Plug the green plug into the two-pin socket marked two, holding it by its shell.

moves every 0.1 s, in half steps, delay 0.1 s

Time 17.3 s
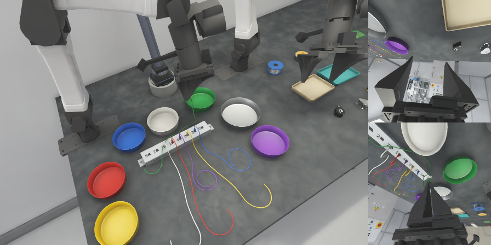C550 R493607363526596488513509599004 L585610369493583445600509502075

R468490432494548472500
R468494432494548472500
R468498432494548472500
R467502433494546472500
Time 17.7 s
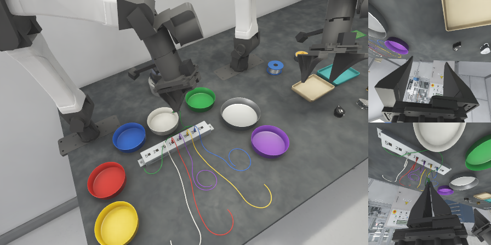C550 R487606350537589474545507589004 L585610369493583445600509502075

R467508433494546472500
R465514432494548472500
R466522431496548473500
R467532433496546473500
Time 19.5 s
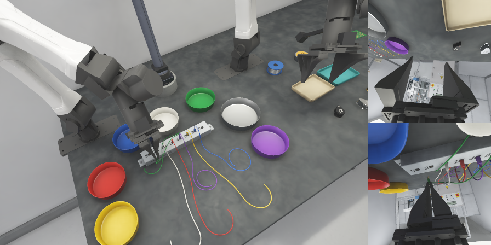C550 R473624325538573443589490545004 L585610369493583445600509502075

R496520498500504500500
R496512498
R496508498
hold
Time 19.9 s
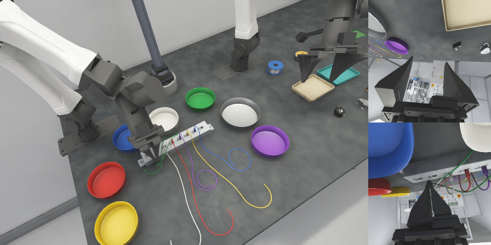C550 R472628325536573443589490544004 L585610369493583445600509502075

hold
hold
R494504511502500501509
R490508520504500505500
R485508524512500508509
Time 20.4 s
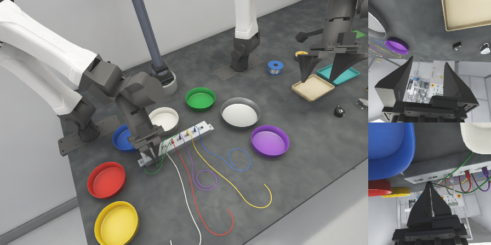C550 R472628326537574443589490544004 L585610369493583445600509502075

R483508525520500513509
R481510528529498517509
R482512531538496522509
R478512534543496527500
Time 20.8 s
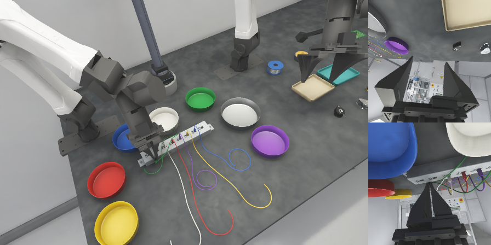C550 R471628328533579449590490542005 L585610369493583445600509502075

R477512535546494528500
R474510536547494527500
R476510537545494526500
R475506539545496526500
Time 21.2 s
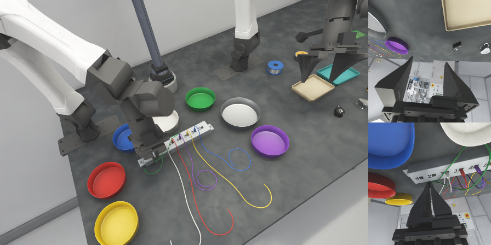C550 R471628328523592469591491541005 L585610369493583445600509502075

R474506536545496526500
R475502539546496524500
R477500535542496524500
R479500532531498518500
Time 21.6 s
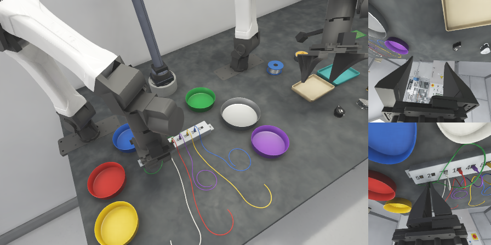C550 R471628329514598486591493541005 L585610369493583445600509502075

hold
hold
hold
hold
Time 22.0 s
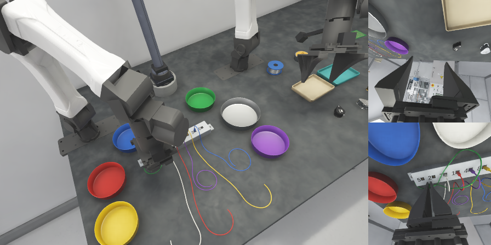C550 R470628331509599495591494541005 L585610369493583445600509502075

R491502513509500505490
R495500506505500503500
R496496503
R501490498
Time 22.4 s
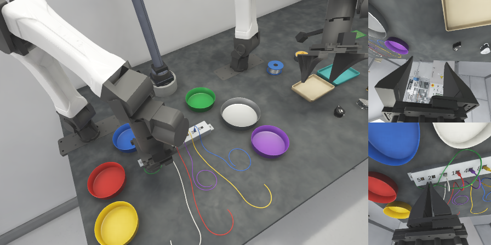C550 R470628330509599494591494541004 L585610369493583445600509502075

R504476497510500503500
R503464499512498504500
R500464504513498505500
R501474512515498506500
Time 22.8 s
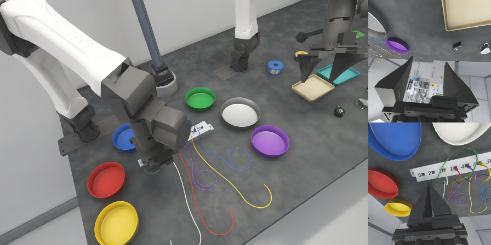C550 R470623330506600500591495541004 L585610369493583445600509502075

R501486516515498506500
R502496514512500506500
R503504513507500504500
R502510510506500501500
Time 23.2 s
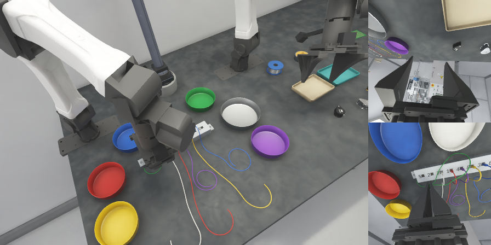C550 R471621333502600509591495541004 L585610369493583445600509502075

R503508508
hold
hold
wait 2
L474502489496500498500
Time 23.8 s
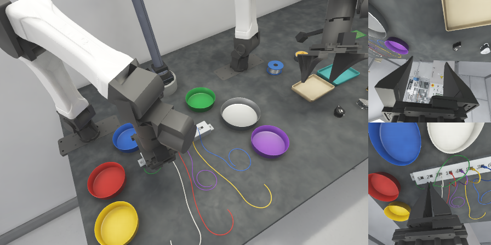C550 R471622333502599510591494541004 L585610369493583445600509502075

L443502475492500498500
L409504462488502496500
L392504453487502495500
L379504446484502496500
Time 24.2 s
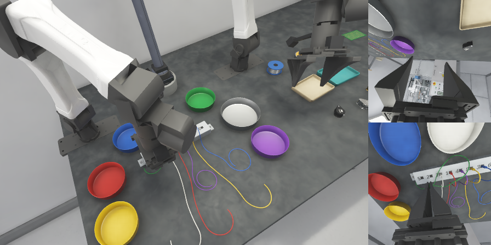C550 R471622333502599510591494541004 L575610365494581441600509501075

L379504446484500496500
L376506447484500496500
L375508446485502494500
L376508447485502494500
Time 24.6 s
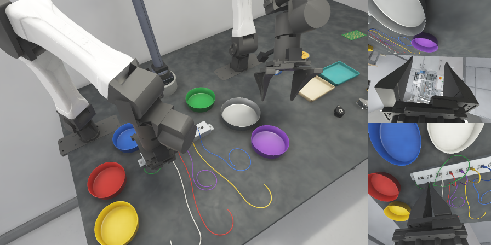C550 R471622333502599510591494541004 L547611352495573432600506498075

L377508446484502496500
L376510445486502497500
L376510447487502495500
L386504450487502495500
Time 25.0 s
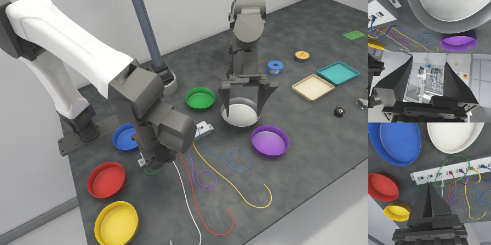C550 R471622333502599510591494541004 L523613342496566425600503497075

L399500457486502497500
L423498467489500499500
L444500478494500499500
L467500485496500500500
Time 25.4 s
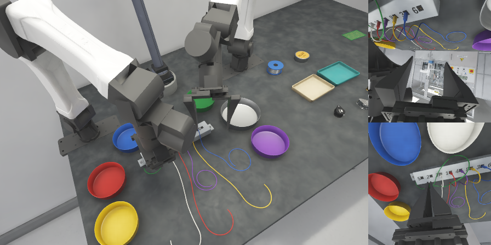C550 R471622333502599510591494541004 L505613335497560420600500496075

hold
hold
hold
hold
R502490505
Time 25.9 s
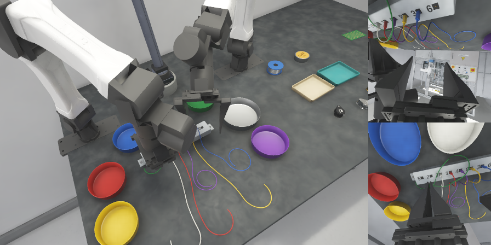C550 R471622333502599510591494541004 L503613334497559420600500496075

R503476508
R504466509
R505464507
R504474505
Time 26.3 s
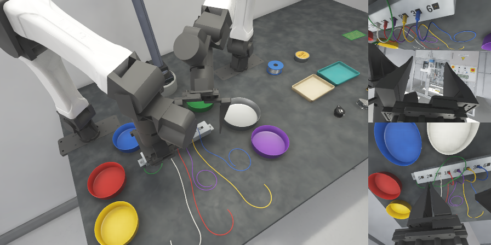C550 R471618334501599510591495541004 L503613334497559420600500496075

hold
hold
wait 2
R499498511
R494504520502500501500
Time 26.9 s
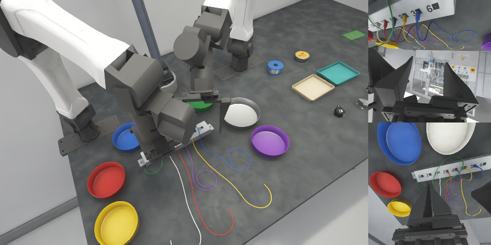C550 R471616335502599510591494541004 L503613334497559420600500496075

R485512528504500502500
R483516534505500503500
R482518536
R484520535504498500500
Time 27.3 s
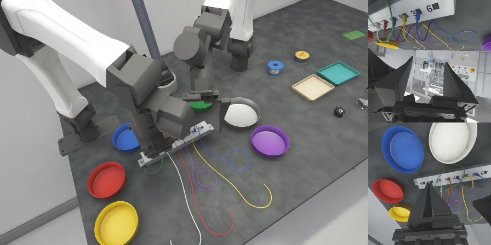C550 R469619340500599512591495541004 L503613334497559420600500496075

R488526528504500500500
R494532517504500500500
R496534507
R499532502502500501500
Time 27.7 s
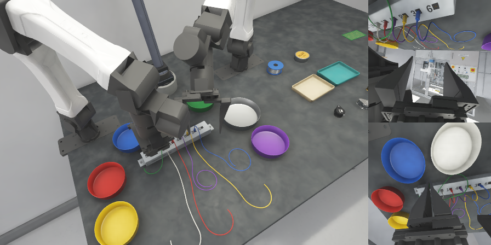C550 R466624344499599515591494541004 L503613334497559420600500496075

R501526503
R501520503
R499512502
hold
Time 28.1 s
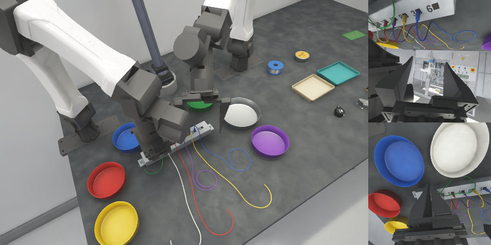C550 R466628344499599515591495541004 L503613334497559420600500496075

R500504500503500499500
hold
hold
R499502502
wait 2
R504504497500500500509
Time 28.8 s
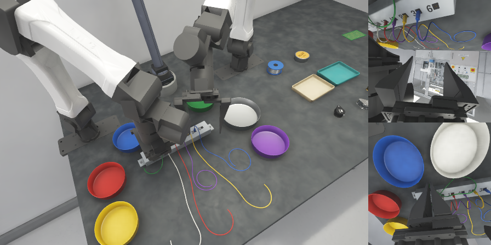C550 R466628344499599516591494542004 L503613334497559420600500496075

R505504494
R505502491498500499509
R509500491494500495509
R509500491487500491509
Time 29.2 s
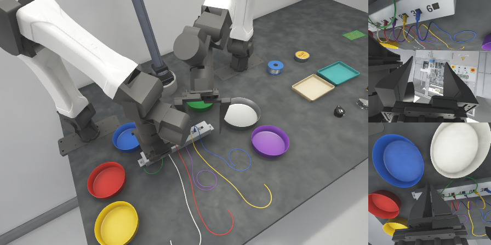C550 R467629343499599514591495542004 L503613334497559420600500496075

R506500489481502488500
R502502492475500487509
R505502491472500485500
R506502492479500489500
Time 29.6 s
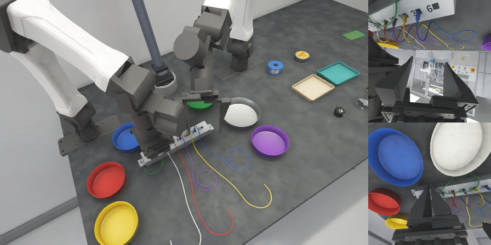C550 R467629343505600503590494542004 L503613334497559420600500496075

hold
hold
hold
R509500491496500495500 L507500504502500501500
R512498490 L518504509503500504500
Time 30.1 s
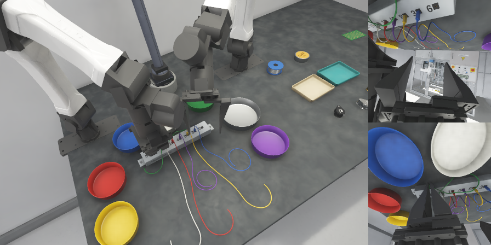C550 R467629342508600498590494542004 L503613334497560420600500496075

R512498490492500494500 L523506516504500505500
R513498489487500491500 L528506516507500504500
R514498487481502488500 L517504511
R514500487476502485509 L509502505
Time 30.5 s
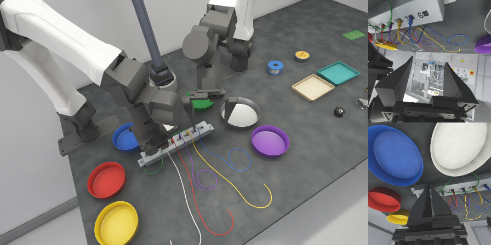C550 R467629342510599495590493543005 L507614336495562422600503496075

R511500488475502483500
R511500488473502482509 L503500504
R511500488472502484500
R509500487472502484500
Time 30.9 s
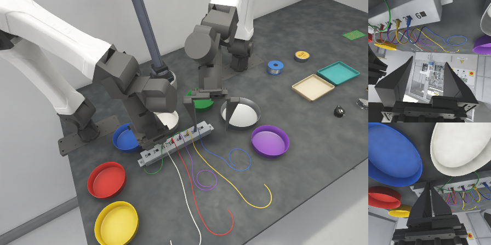C550 R468629342518597481590492543005 L507615336495562422600503496075

R509500487480502487500
R509498487487502491500
hold
hold
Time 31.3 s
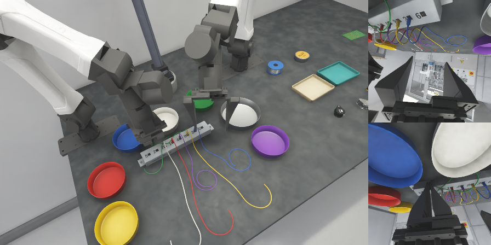C550 R468629342523594473589491544005 L508615336495562422600503496075

hold
R507498490495502497490
R505498496498502499500
R501496498502500501500
R500492504505498503500
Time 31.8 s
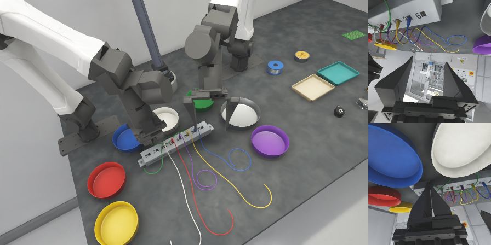C550 R468629342522594474589491544004 L508615336495562422600503496075

R500482504514500507500
R502474501520502513500
R502468496524500515500
R503466495526500516500
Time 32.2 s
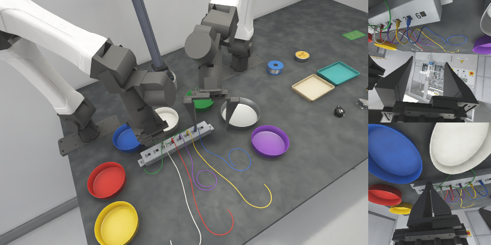C550 R468625342516598486590492543004 L508615336495562422600503496075

R507470490526500516500
R513476484524500515500
R515486483523500512500
R515494483520502510500
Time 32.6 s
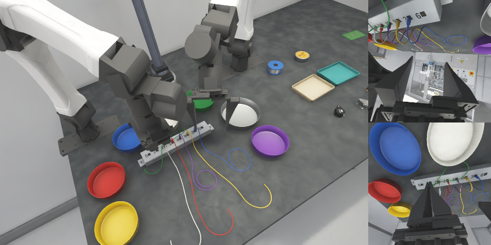C550 R470621340507600500590493543004 L508615336495562422600503496075

R514504487513502509500
R510508489508500506500
R505508494
hold
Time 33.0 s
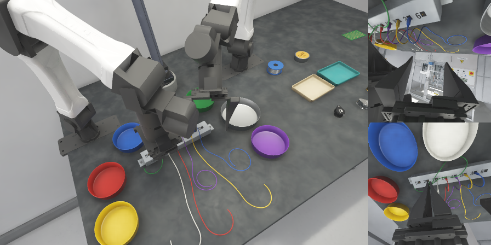C550 R472622337502600508591495542004 L508615336495562422600503496075

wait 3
R499504497
R498510495
R497514494
R496514495
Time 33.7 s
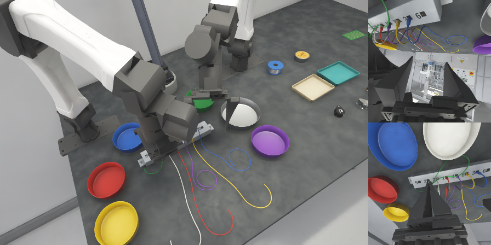C550 R472623337502600508591495542004 L508615336495562422600503496075

R496510498
R498506499
hold
hold
hold
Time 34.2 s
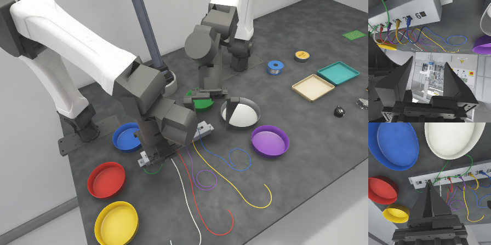C550 R471624336502600508591495542004 L508615336495562422600503496075

R498506499
R499510497
R499510497
R499510497
R498512499
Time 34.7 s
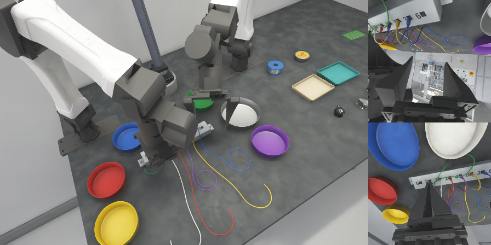C550 R471625335502600508591495542004 L508615336495562422600503496075

R498514499
hold
R497512501
hold
R498512499
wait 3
R497510501
hold
hold
R498516499
R497522501
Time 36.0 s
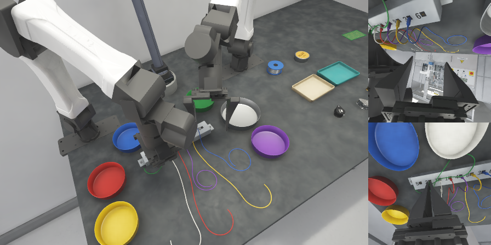C550 R471625335502600508591494542004 L508615336495562422600503496075

R497524501
R498526499
R498528499
R498530499
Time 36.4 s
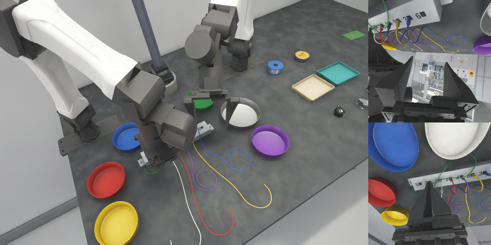C550 R471626336503600508591494542004 L508615336495562422600503496075

hold
R498530499
hold
hold
hold
R498522499
R498512499
R498506499
R498502499
R501500498
R501498498
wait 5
R501496498
R499494497
R500492496
R501492498
hold
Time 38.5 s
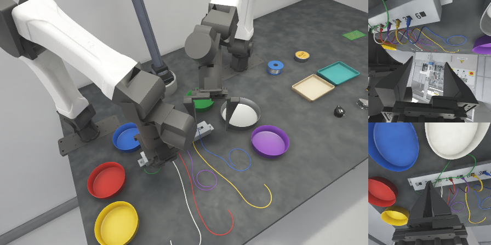C550 R471626336502600509591494542004 L508615336495562422600503496075

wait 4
R501488498
R501482498
R502480501498500499500
R502484505496500495500
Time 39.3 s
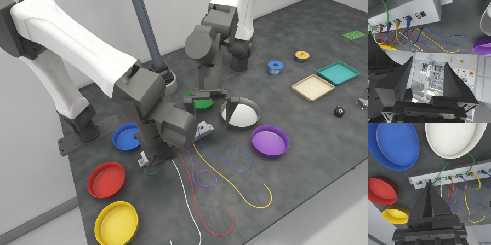C550 R471624336502600509591495542004 L508615336495562422600503496075

hold
R498494504
R496498503499500502500
hold
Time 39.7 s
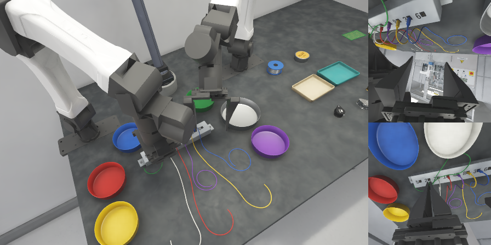C550 R471622336504600507591493542004 L508615336495562422600503496075

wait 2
R499502502
R498506504
R496508503
R496508500
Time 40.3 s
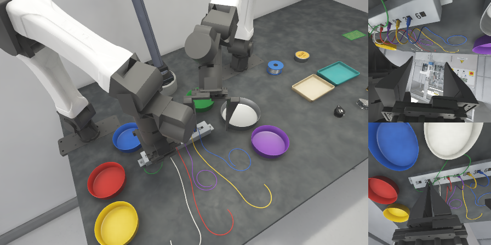C550 R471623337504600507591493542004 L508615336495562422600503496075

R498506499
R499504502
hold
hold
hold
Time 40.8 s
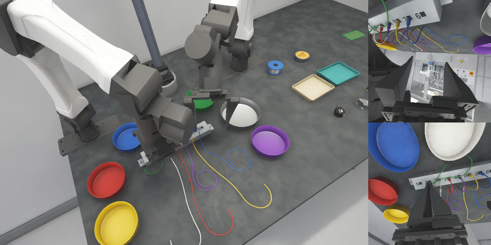C550 R471624337504600507591494542004 L508615336495562422600503496075

R499504497
R498508495
R500508496
R498510495
R498512495
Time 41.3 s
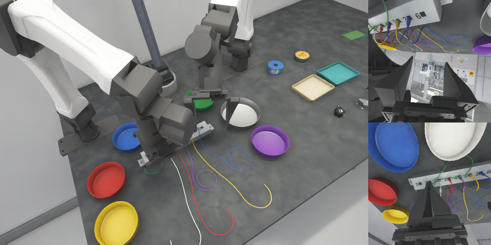C550 R471625336504600507591493542004 L508615336495562422600503496075

R497512496
R499512497
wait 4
R499502497
R499496497
R501494494
R505496494
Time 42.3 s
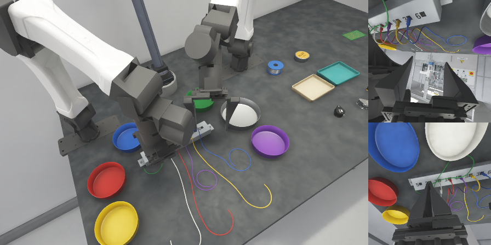C550 R471625337503600508591494542004 L508615336495562422600503496075

R505500496
R499506493
R498510495
R497512494
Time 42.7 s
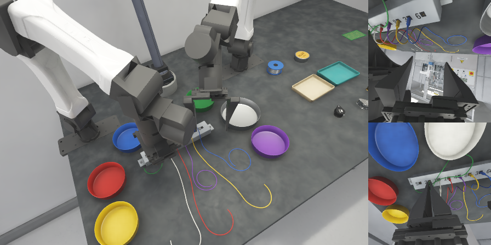C550 R471624336504600507591493542004 L508615336495562422600503496075

R497512494
R496512495
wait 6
R494510495
R492508494
